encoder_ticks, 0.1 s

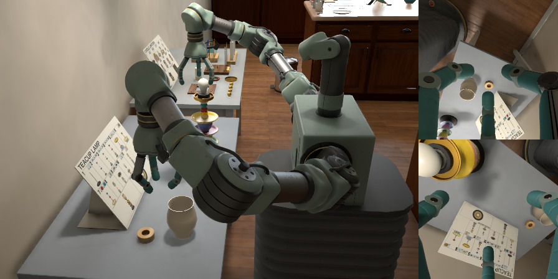R joints 135 60 -111 80 -131 146 49, 448 -465 1188, 0 0 -100, -2 100 0, 109, tips 0 -63 147, 54 31 146, -54 31 147. L joints 124 48 -90 97 -120 144 53, 437 274 1199, 0 0 -100, 57 82 0, 41, tips 0 28 146, 25 -15 146, -25 -15 146. Torso joints 353. Base. Camera 228 1015 1704, 11 -88 -47, -99 -11 -3
3581,2733,786,2956,557,3713,2605,109,0,-63,147,54,31,146,-54,31,147,3454,2592,1025,3156,682,3684,2652,41,0,28,146,25,-15,146,-25,-15,146,353,0,0,2048

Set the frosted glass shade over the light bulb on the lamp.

3467,2739,910,3085,600,3656,2799,109,0,-63,147,54,31,146,-55,32,147,3454,2592,1025,3156,682,3684,2652,41,0,28,146,25,-15,146,-25,-15,146,353,0,0,2048
